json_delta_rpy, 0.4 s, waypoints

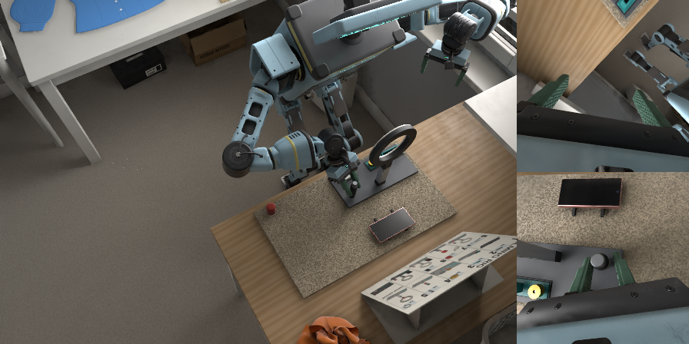R 475 -175 833, 56 16 -81, 28 -96 1, 35. L 342 239 1041, 0 0 -100, -86 -50 0, 110. Base. Camera 1033 -762 2267, -47 20 -86, 48 88 -5

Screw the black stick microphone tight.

{"right": {"position": {"x": -0.1, "y": 0.9, "z": 0.6}, "rotation": {"roll": 0.3, "pitch": 0.4, "yaw": 33.3}}, "left": {"position": {"x": 0.2, "y": 0.3, "z": -0.3}}, "base": {"forward": 0.1, "left": 0.1, "turn_left": 0.0}}
